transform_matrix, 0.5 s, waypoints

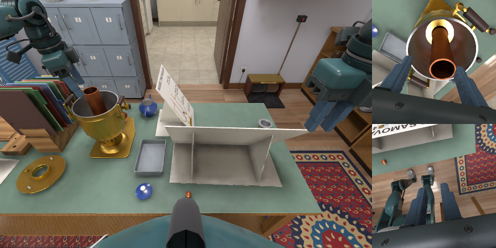R 343 -260 379, 0 0 -100, 1 -100 0, 22. L 577 339 315, 6 -12 -99, 92 38 1, 67. Base. Head 0 45. Camera 111 -1 609, 71 0 -70, 0 -100 0
right matrix: 1.000 0.008 -0.002 0.343 0.008 -1.000 0.001 -0.260 -0.002 -0.001 -1.000 0.379; gripper: 0.022
left matrix: -0.376 0.925 0.063 0.577 0.917 0.381 -0.122 0.339 -0.137 0.012 -0.991 0.315; gripper: 0.067
base: 0.000 0.000 0.000
head: 0.000 0.780

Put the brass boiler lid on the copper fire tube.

right matrix: 1.000 0.002 -0.003 0.343 0.002 -1.000 0.000 -0.258 -0.003 0.000 -1.000 0.380
left matrix: -0.375 0.925 0.063 0.478 0.915 0.380 -0.134 0.404 -0.148 0.007 -0.989 0.299; gripper: 0.070
base: 0.000 0.000 -0.001
head: 0.003 0.780
